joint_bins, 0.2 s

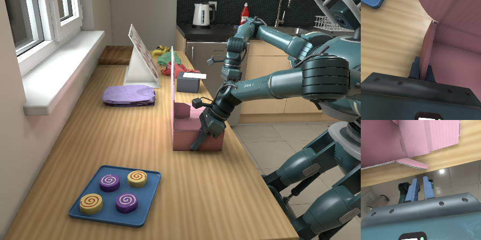R joints 112 55 -109 124 -84 73 -114, 394 -181 79, 12 14 -98, 2 -99 -13, 14. L joints 107 27 -121 103 67 -58 87, 545 108 23, 50 0 -86, 3 -100 2, 9. Torso joints 258. Base. Camera 646 887 488, -6 -90 -43, -100 5 4

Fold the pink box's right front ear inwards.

115 128 122 126 115 119 128 33 128 128 128 128 128 128 128 0 128 128 128 128
